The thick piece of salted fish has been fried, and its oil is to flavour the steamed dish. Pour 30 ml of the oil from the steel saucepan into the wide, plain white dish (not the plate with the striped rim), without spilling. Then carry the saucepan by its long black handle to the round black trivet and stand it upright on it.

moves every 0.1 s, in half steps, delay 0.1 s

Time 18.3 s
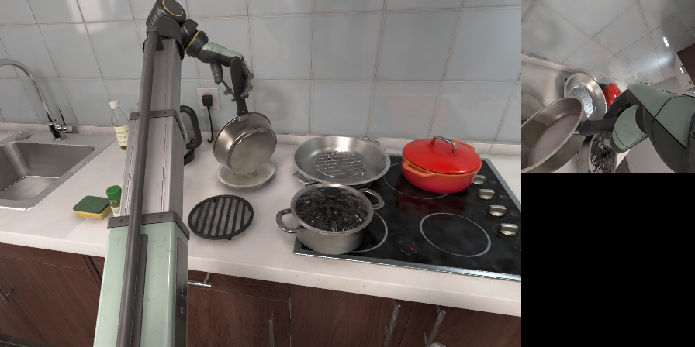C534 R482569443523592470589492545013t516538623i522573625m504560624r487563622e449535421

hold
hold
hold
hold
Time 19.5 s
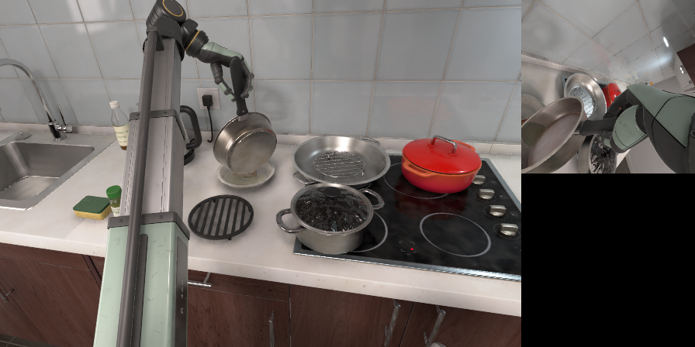C534 R482569443523592470589492545013t516538623i522573625m504560624r487563622e449535421

hold
hold
hold
hold
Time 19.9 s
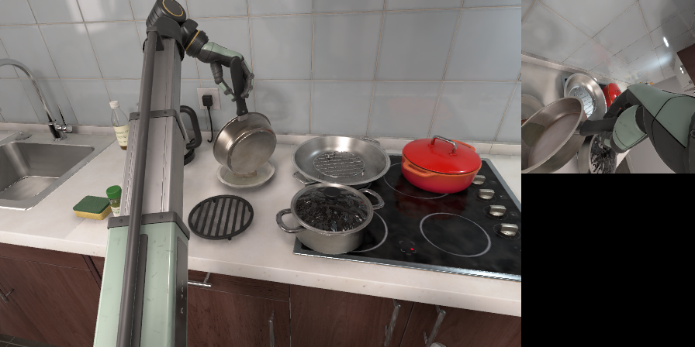C534 R482569443523592470589492545013t516538623i522573625m504560624r487563622e449535421

hold
hold
hold
hold
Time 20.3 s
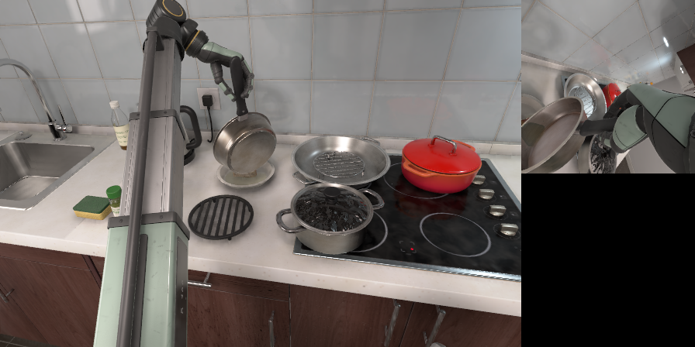C534 R482569443523592470589492545013t516538623i522573625m504560624r487563622e449535421

hold
hold
hold
hold
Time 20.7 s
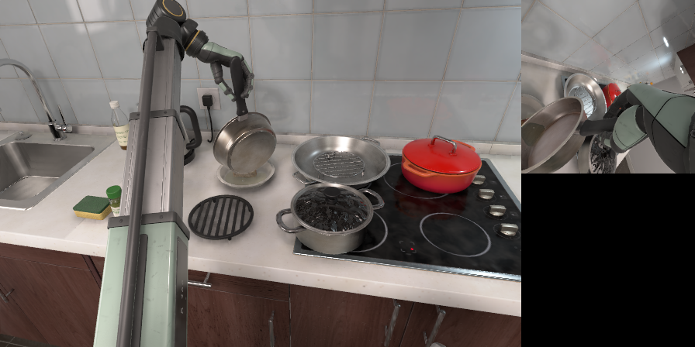C534 R482569443523592470589492545013t516538623i522573625m504560624r487563622e449535421

hold
hold
hold
hold
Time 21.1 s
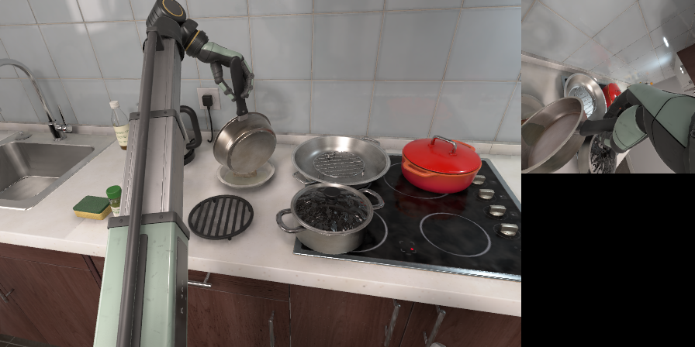C534 R482569443523592470589492545013t516538623i522573625m504560624r487563622e449535421

hold
hold
hold
hold
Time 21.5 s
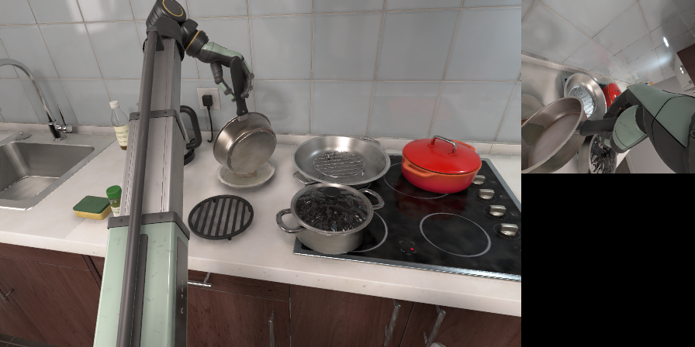C534 R482569443523592470589492545013t516538623i522573625m504560624r487563622e449535421

hold
hold
hold
hold
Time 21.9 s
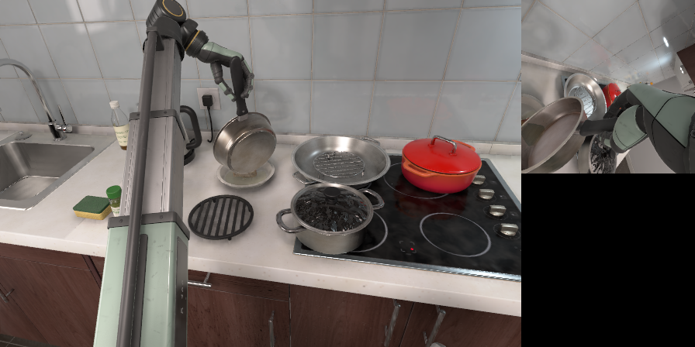C534 R482569443523592470589492545013t516538623i522573625m504560624r487563622e449535421

hold
hold
hold
hold
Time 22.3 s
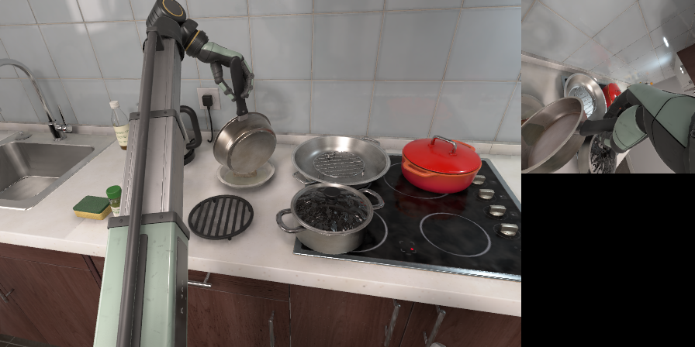C534 R482569443523592470589492545013t516538623i522573625m504560624r487563622e449535421

hold
hold
hold
hold
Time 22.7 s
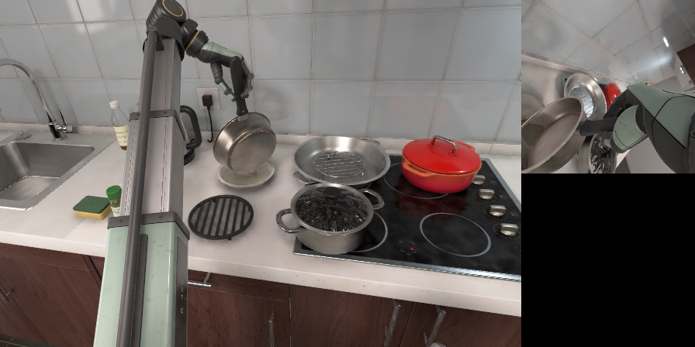C534 R482569443523592470589492545013t516538623i522573625m504560624r487563622e449535421

hold
Rt504534481i498471489
hold
hold
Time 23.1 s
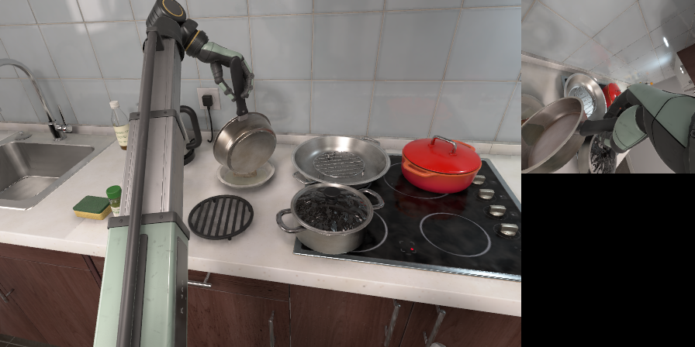C534 R482569443523592470589492545013t516538623i521573625m504560624r487563622e449535421

hold
hold
hold
hold
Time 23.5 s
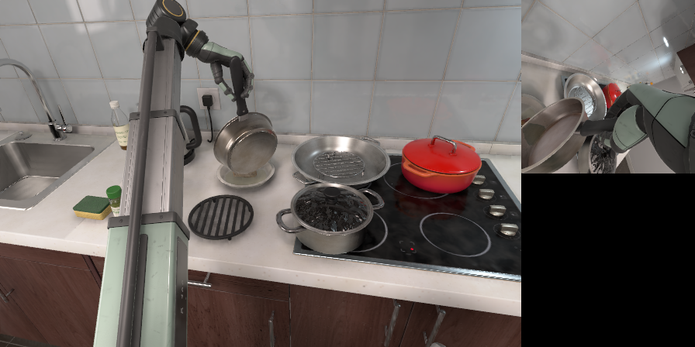C534 R482569443523592470589492545013t516538623i519573625m504560624r487563622e449535421

hold
hold
hold
hold
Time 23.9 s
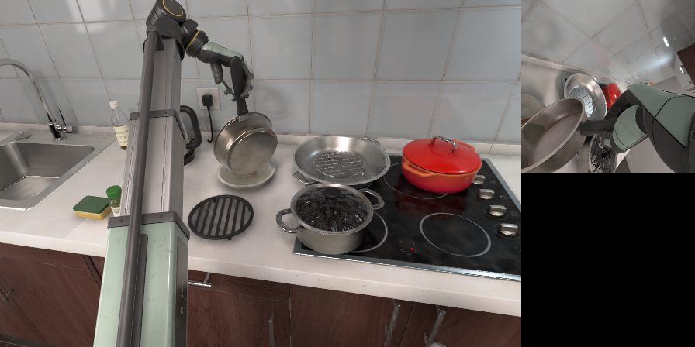C534 R482569443523592470589492545013t516538623i519573625m504560624r487563622e449535421

hold
hold
Rt503534482
hold
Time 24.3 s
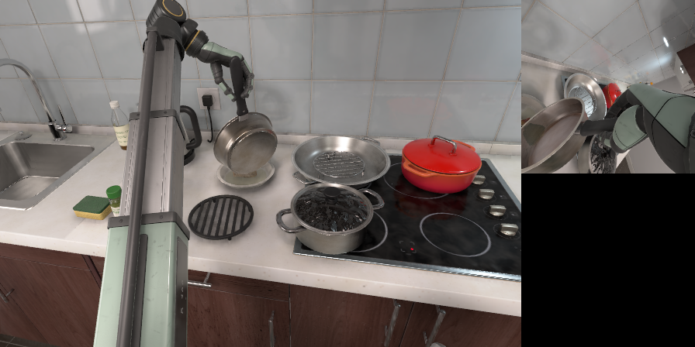C534 R482569443523592470589492545013t516538623i519573625m504560624r487563622e449535421

hold
hold
hold
hold
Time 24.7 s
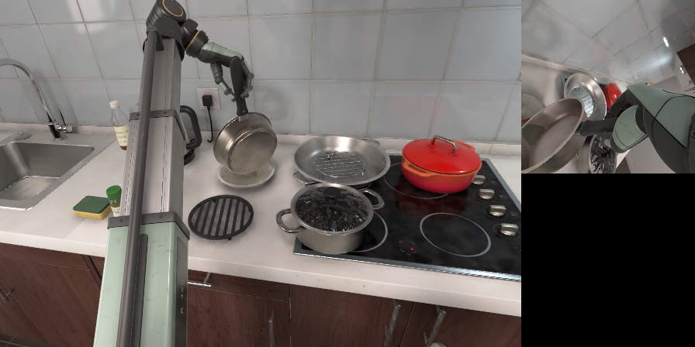C534 R482569443523592470589492545013t515538623i519573625m504560624r487563622e449535421

hold
hold
hold
hold
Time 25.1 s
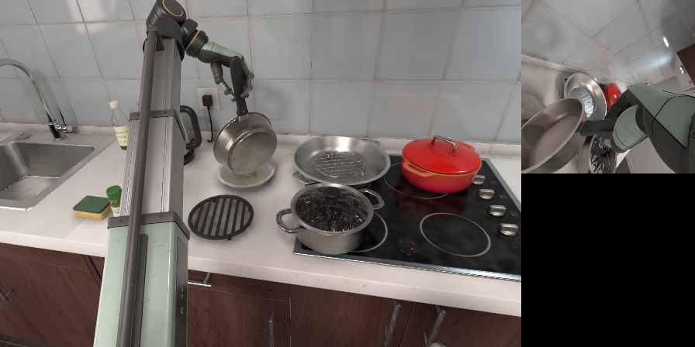C534 R482569443523592470589492545013t515538623i519573625m504560624r487563622e449535421

hold
Rt503534481m502494498
hold
R501496496
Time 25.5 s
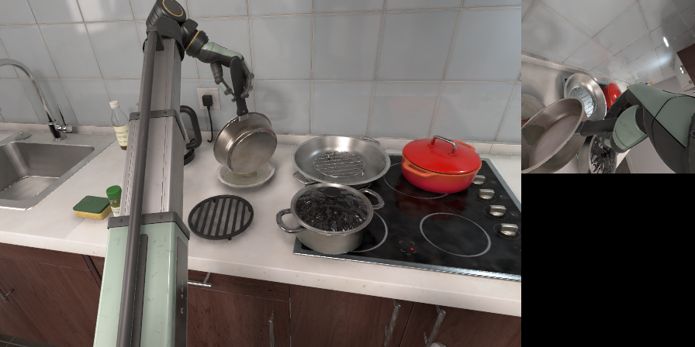C534 R482569443523592470589492545013t515538623i519573625m504560625r487563622e449535421

R508498490504500501500
R519500475511500506500
R531504457520500511500
R540506437529498516500
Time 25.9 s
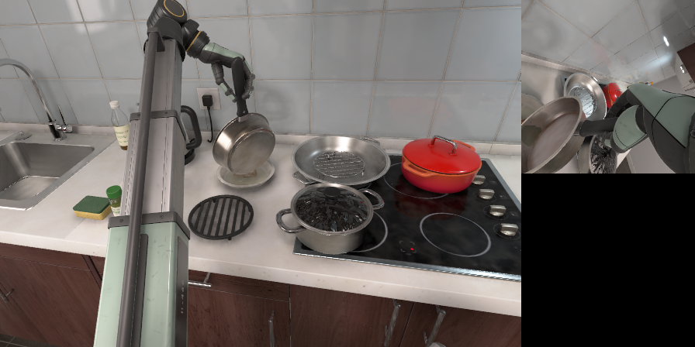C534 R483569442522593471589493545013t515538623i519573625m505561625r487563622e450535419

R545506420536498520500
R530510415542502518500
R503520419546510515500
R472530430545520511500
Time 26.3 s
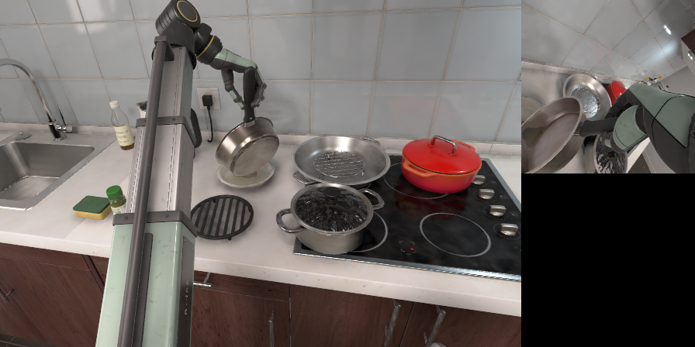C534 R489571432514598486589494544013t514538623i519573625m505561625r487563622e459536402

R450540441542526507500
R438544446542532505500
R435546447541534505500
R434548445542534507500
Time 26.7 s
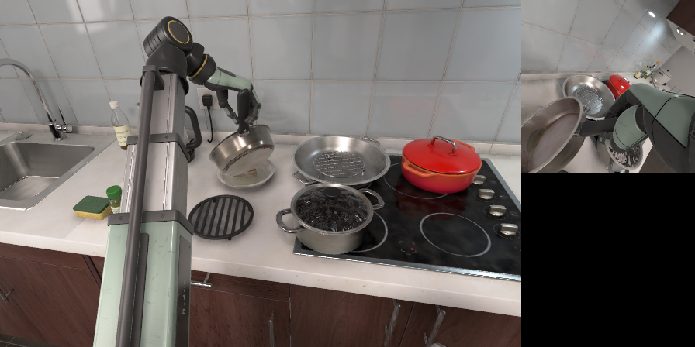C534 R484577423509599508594489532013t514538623i519573625m505561625r487563622e455543386

R436548443539534509500
R440550440541534509500
R443550437541536511500
R446552434541536511500
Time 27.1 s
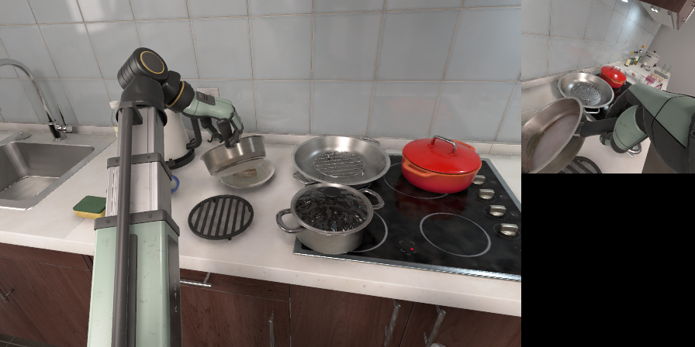C534 R474585415508596526599488512013t514538623i519573625m505561625r487563622e446554374

R447554432540534513500
R447556432541534511500
R446558434541534509500
R443562435542534507500
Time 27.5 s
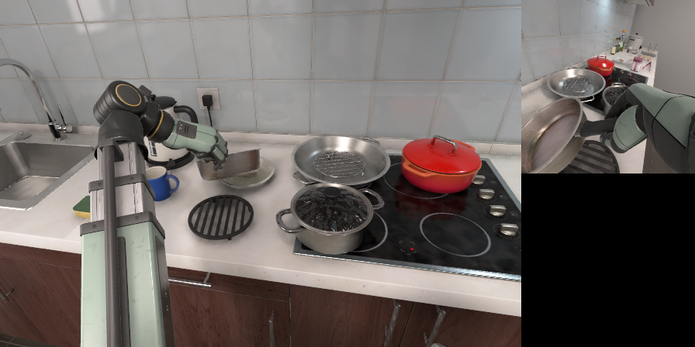C534 R467593407509591541600493494013t514538623i519573625m505561625r487563622e439564362

R438568438541534503500
R432572438542534499500
R425576440542534495500
R423576439540532492500
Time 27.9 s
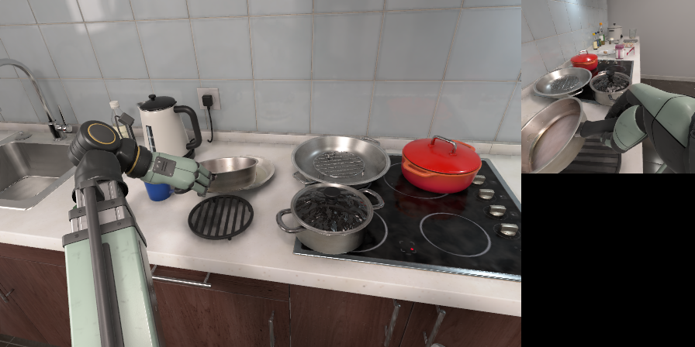C534 R457604397516580558596500473013t514538623i518573625m504561625r487563622e430576351

R424574437539530490500
R433570442535528490500i502472490m500493496
R445566448528526492500
R464556463519520494500
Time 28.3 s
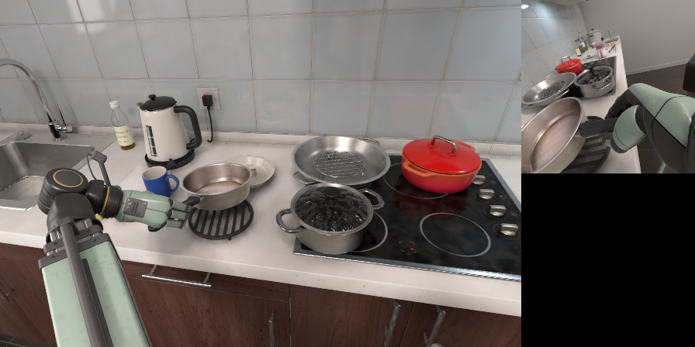C534 R446616388530566569590502458013t514538623i519573625m504561625r487563622e418591343

R480546477511516497500
R492536487507510498500
R496530494t507534481r500496498
R499522497
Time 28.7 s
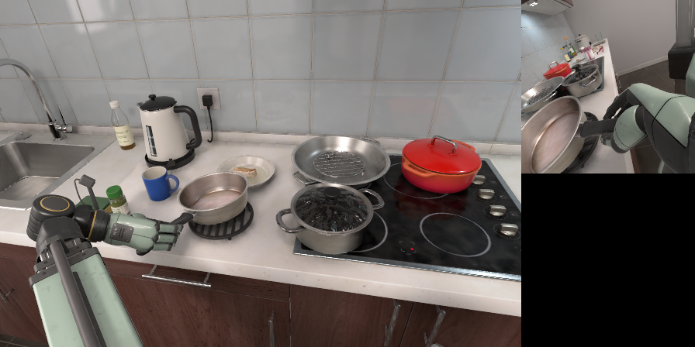C534 R442624383538561570586504449013t512538623i521572625m504561625r487563622e413599341

R500520500
R500512500
R500508500i499471490r500501501
hold
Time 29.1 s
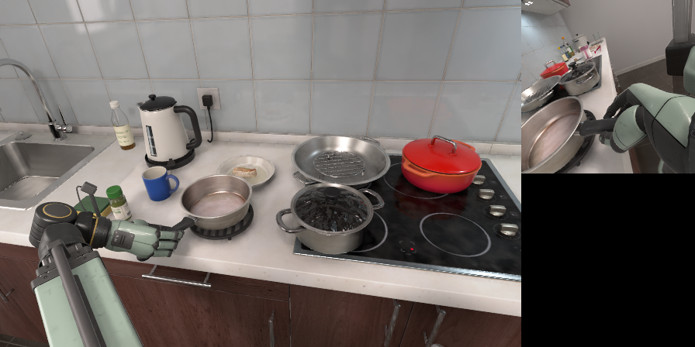C534 R441627383539560570585505448013t516539623i521573625m504560624r487560620e412602340

Rm501495498r500499500
Rr501500500
hold
hold
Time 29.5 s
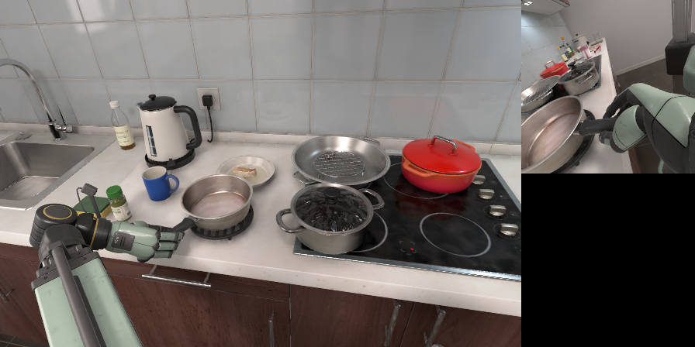C534 R442628383539560570585505448012t516539623i522573625m504559624r488560621e412602340

hold
hold
hold
hold
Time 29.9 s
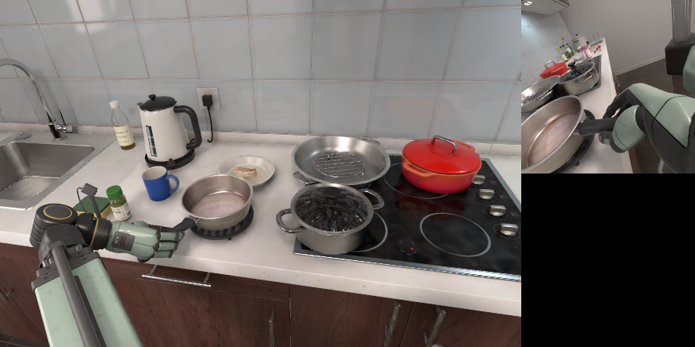C534 R442628383539560570585505448012t517539623i522573625m504559624r488560621e412602340

hold
Rt502533482r499499500
hold
hold
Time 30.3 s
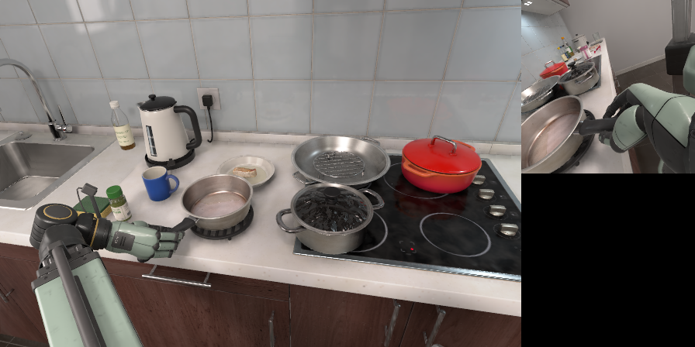C534 R442628383539560570585505448012t517539623i522573625m504559624r488560621e412602340

Rr500503501
hold
hold
Rr500499499
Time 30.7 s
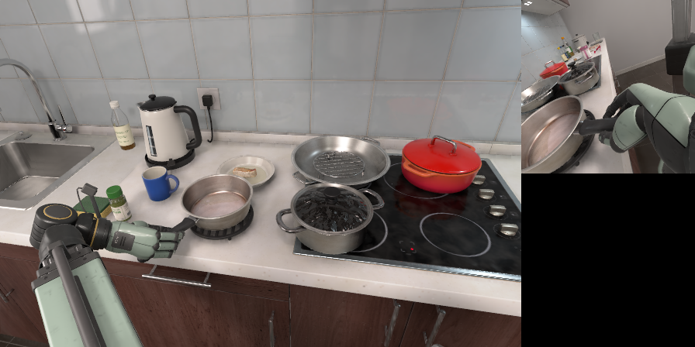C534 R442628383539560570585505448012t516539623i522573625m504559624r487562622e412602340

hold
Rr500497499
hold
hold
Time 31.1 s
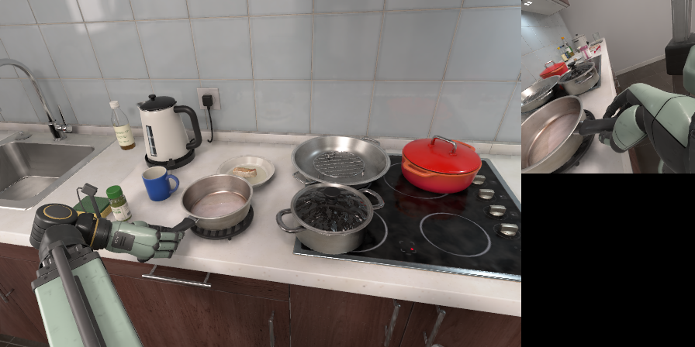C534 R442628383539560570585505448012t516539623i522573625m504559624r488561621e412602340

Rr500501500
hold
hold
Rt501533482r500499500
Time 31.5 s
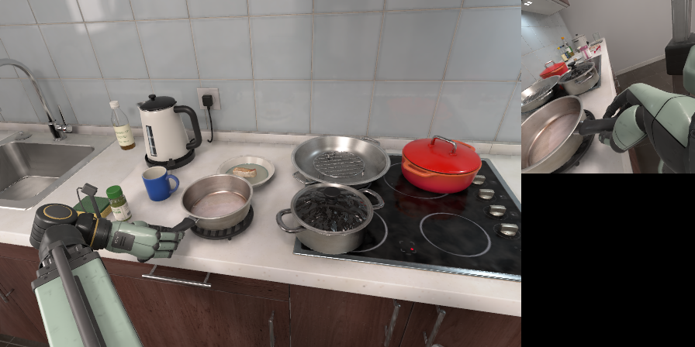C534 R442628383539560570585505448012t516539623i522573625m504559624r488560620e412602340

hold
hold
Rr500501500
hold
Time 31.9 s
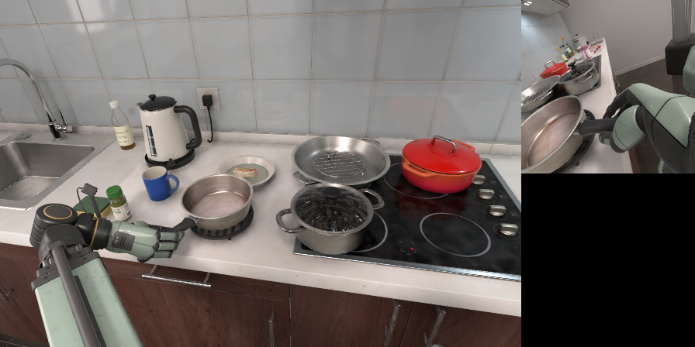C534 R442628383539560570585505448012t516539623i522573625m504559624r488560620e412602340

hold
Rr500499500
hold
R499500502t501529486i498474492m500496499
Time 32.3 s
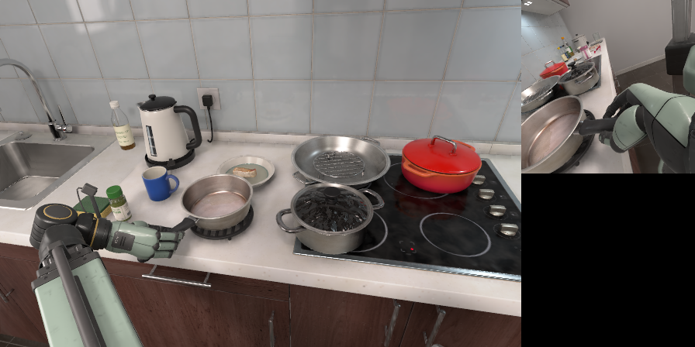C534 R442628383539560570585505448012t516539623i522573625m504559624r488560620e412602340

Rt500513495i499489497m500498499
Rt500499500i501500500m500500499r500501500
Ri501500500m500501500r500502500
Ri501500500r500502500
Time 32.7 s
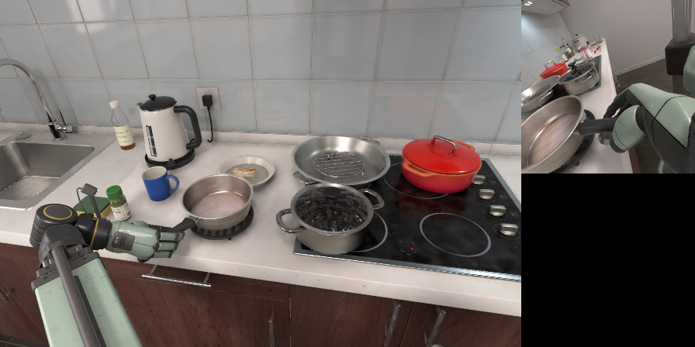C534 R441628383539560570585505448014t517538623i522575625m504560624r488560620e412602340

Rt499500500i499500500m500501500r500502500
R499500502500500500500t500498500i500501500m500503500r500503500
Rt499492500i499505500m501509500r500507500
Rt499484500i499510500m501514500r500511501
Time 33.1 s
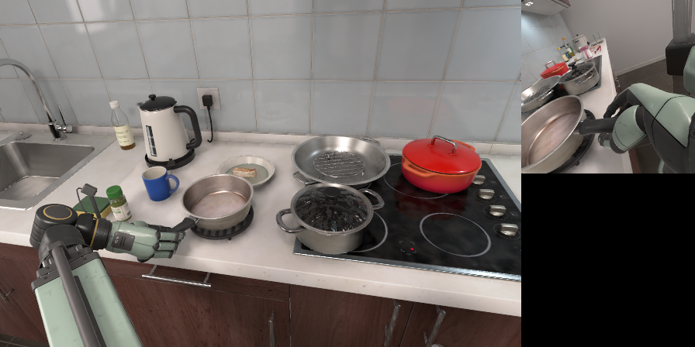C534 R441628383539560570586504448018t516536624i522576625m504562625r488563620e412602340

Rt499483500i499512500m501518499r500513501
Rt499484501i499511500m500513500r500513501
Rt500487501i500510500m499509501r500512500
Rt500491500m499505501r500508500
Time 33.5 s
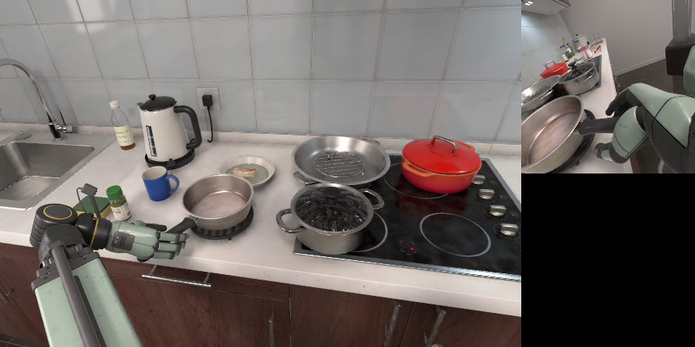C534 R441628383539560570585505448052t515518624i521589625m505580624r487577622e412602340

Rt500495500i500503500r500505500
Ri500499500r500502500
R502500501i500498500
Ri500497500
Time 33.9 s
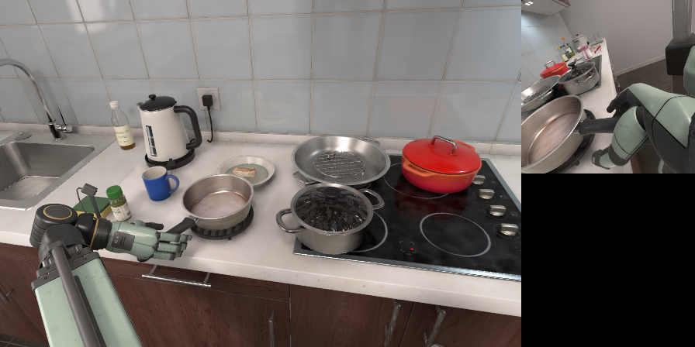C534 R441628383539560570585505448066t515509624i521595625m504585625r487586622e412602340

R504500499
Ri500497500
R504500499i500497500
R504498501i500497500
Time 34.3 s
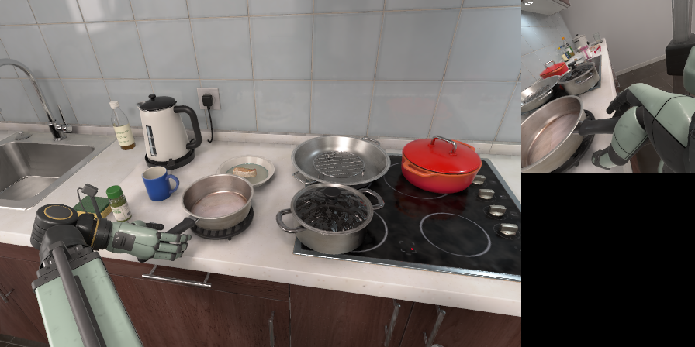C534 R442628382539560570585505448065t515509624i521592625m504585625r487586622e413602340

R502492501i500497500
R501482503
R501466503500498500500i500497500
R501448504500496500500i500497500
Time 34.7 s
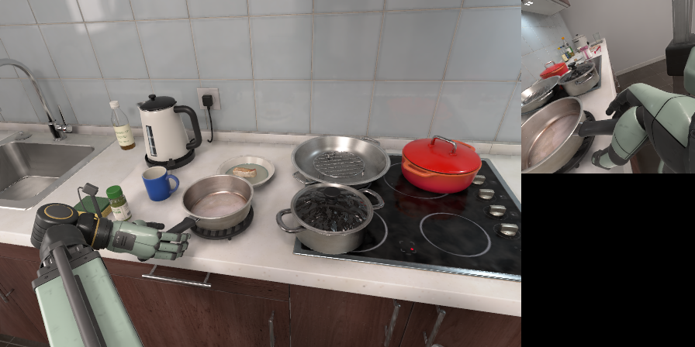C534 R442627382539560570585505448063t515509624i521588625m504585625r487586622e413601340

R500434506500492500500
R498424506501490498500
R498416506501488498500
R496412505501488498500
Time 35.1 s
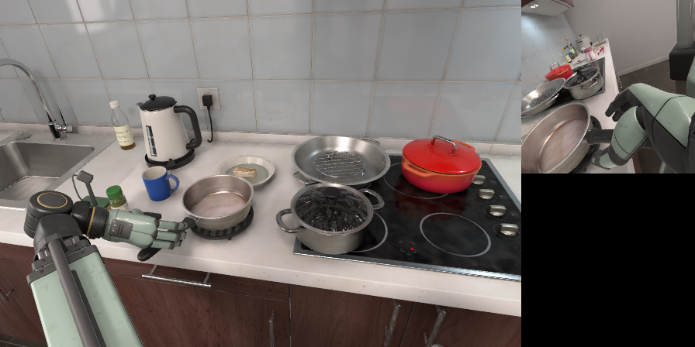C534 R442620383537560571587505450062t515509624i521585625m504585625r487586622e413595340

R496424505500488500500
R496442505
R497464503
hold
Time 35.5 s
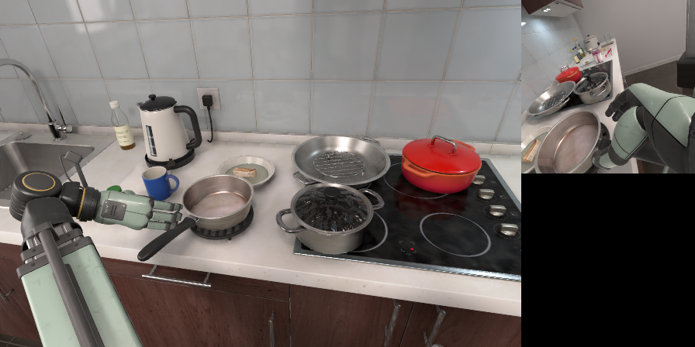C534 R441606384532560573590505456062t515509624i521585625m504585625r487586622e414586338

R499492502501498498500
hold
hold
hold
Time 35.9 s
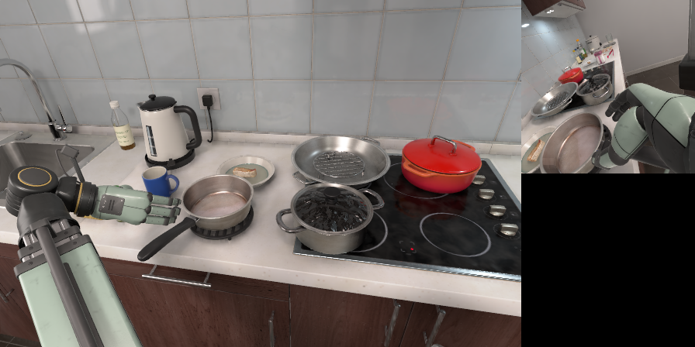C534 R441604384532560574590504457062t515509624i521585625m504585625r487586622e414584338

hold
hold
R501500503
hold
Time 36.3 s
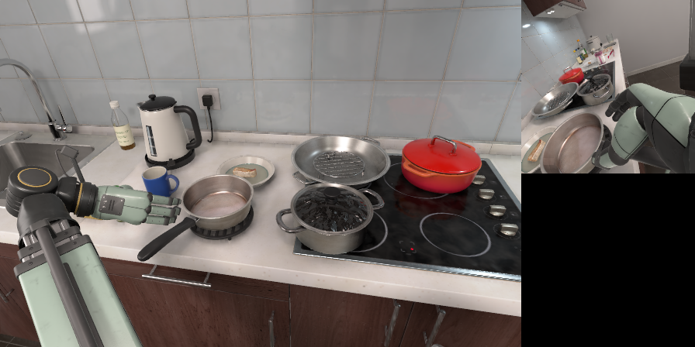C534 R441604384532560574591504458062t515509624i521585625m504585625r487586622e414584338

hold
hold
R499500502
hold
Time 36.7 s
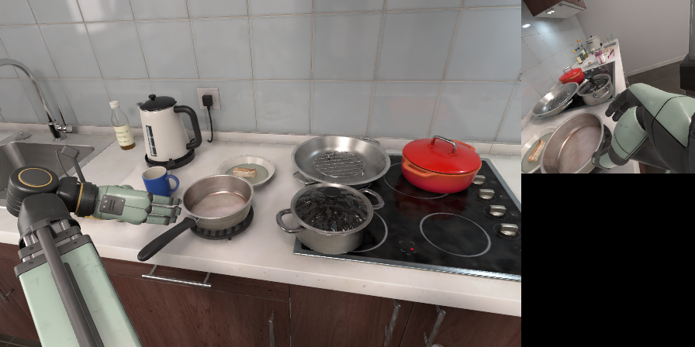C534 R441604384532560574591504458062t515509624i521585625m504585625r487586622e414584338

hold
hold
hold
hold
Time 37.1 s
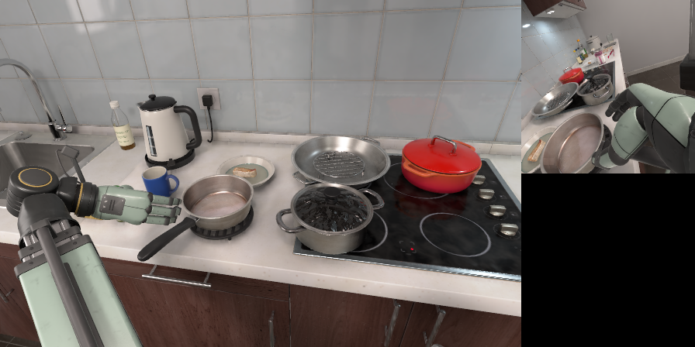C534 R441604384532560574591504458062t515509624i521585625m504585625r487586622e414584338

hold
hold
hold
hold
